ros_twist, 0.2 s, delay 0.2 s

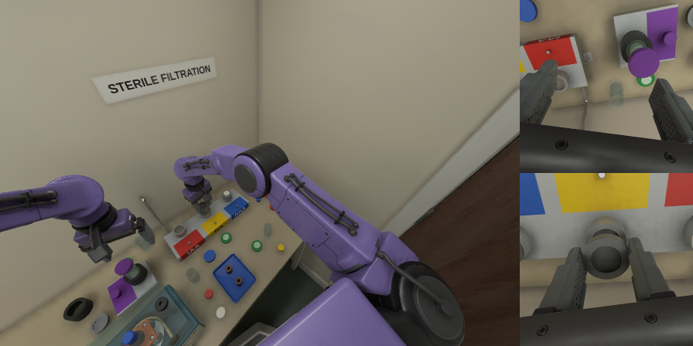R 614 -51 100, 0 1 -100, -40 92 1, 44. L 470 161 233, 0 0 -100, 7 100 0, 94. Base. Camera 122 -41 696, 63 -36 -69, -50 -87 0

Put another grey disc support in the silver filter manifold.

right_twist: {linear: {x: -0.001, y: 0.001, z: -0.020}, angular: {x: 0.00, y: 0.00, z: 0.00}}
right_gripper: {position: 0.040}
left_twist: {linear: {x: 0.000, y: 0.000, z: 0.000}, angular: {x: 0.00, y: 0.00, z: 0.00}}
left_gripper: {position: 0.094}
cmd_vel: {linear: {x: 0.000, y: 0.000}, angular: {z: 0.00}}
